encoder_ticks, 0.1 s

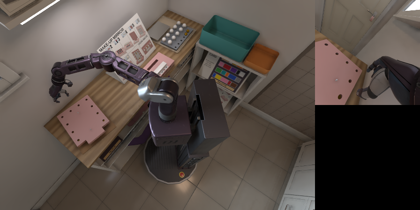R joints 94 42 -97 54 114 -56 -34, 649 -260 983, 1 0 -100, 78 62 0, 33, tips 12 8 104, 13 70 105, 5 37 62, -8 34 55, -18 33 50. Torso joints 644. Base. Camera 85 235 1817, 0 -43 -90, -100 7 -4
3115,2530,946,2657,3345,1414,1662,33,12,8,104,13,70,105,5,37,62,-8,34,55,-18,33,50,644,0,0,2048

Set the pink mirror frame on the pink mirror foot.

3124,2529,938,2657,3352,1411,1662,33,12,8,104,13,70,105,5,37,62,-8,34,55,-18,32,51,615,0,0,2048
